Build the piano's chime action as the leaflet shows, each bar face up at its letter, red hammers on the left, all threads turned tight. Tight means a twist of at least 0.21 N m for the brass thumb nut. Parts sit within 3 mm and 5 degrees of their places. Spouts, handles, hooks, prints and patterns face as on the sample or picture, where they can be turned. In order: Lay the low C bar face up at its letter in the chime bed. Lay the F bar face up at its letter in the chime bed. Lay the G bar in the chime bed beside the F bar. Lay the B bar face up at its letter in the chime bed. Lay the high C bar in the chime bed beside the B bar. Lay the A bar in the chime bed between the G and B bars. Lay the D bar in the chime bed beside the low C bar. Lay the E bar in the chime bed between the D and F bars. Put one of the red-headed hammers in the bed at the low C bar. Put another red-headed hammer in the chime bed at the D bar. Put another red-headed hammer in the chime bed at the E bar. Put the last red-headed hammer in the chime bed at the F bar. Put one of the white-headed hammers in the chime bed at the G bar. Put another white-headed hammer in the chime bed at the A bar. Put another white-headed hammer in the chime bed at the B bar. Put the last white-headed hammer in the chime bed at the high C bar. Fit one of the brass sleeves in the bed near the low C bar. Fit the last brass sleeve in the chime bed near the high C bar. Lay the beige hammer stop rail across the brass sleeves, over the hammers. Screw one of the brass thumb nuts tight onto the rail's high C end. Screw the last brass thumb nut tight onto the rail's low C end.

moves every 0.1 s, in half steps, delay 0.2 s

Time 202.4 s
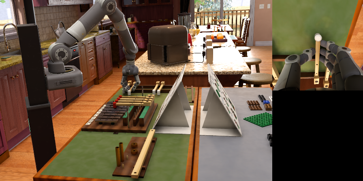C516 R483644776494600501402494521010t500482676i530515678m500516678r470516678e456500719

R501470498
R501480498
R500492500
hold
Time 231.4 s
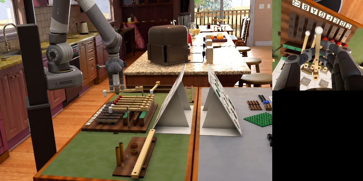C516 R469613660502600507495493600010t500482676i530516678m500515679r470515679e410468677

R515534433498520499500
R512536454498514499500
R508536474498510499500
R504526489
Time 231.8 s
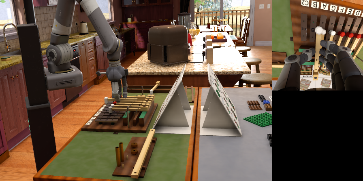C516 R472620641503600508514492599010t500482676i530516678m500515679r470515679e420472668

R502516497
R500508500
hold
hold
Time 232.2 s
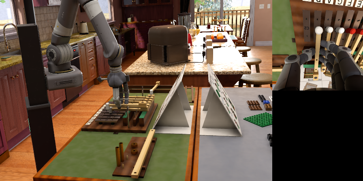C516 R473626637504600507519492598010t500482676i530516678m500515679r470515679e426475664

hold
hold
R500506500
R501514498
R501518498
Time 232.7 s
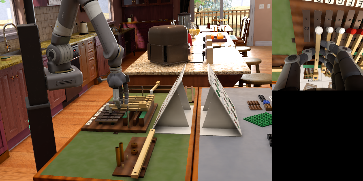C516 R473626637504600507518492598010t500482676i530516678m500515679r470515679e426475664

R500520500
R499520502
R498520499
R498516499
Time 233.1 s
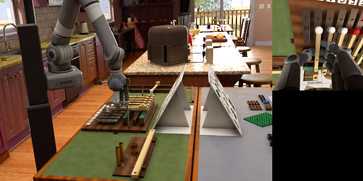C516 R473630637504600507518492598010t500482676i530516678m500515679r470515679e428476662

R500510500
R500506500
R500502500
hold
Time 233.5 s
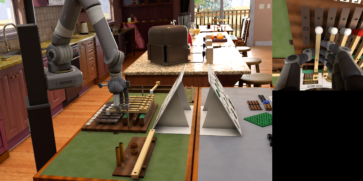C516 R473633637504600507518492598010t500482676i530516678m500515679r470515679e431478660

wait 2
Rt500502499i500499499m500498499r500498499
Rt500499500i500499500m500499500r500499500
Rt500498500i500502500m500502500r500502500
Rt500498500i500503500m500503500r500503500
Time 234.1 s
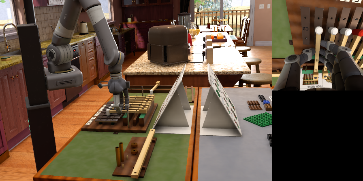C516 R473634637504600507518492598011t500481676i530516678m500515679r470515679e431478660

Rt500497500i500504500m500504500r500504500
Rm500504500r500504500
Rt500499500
hold
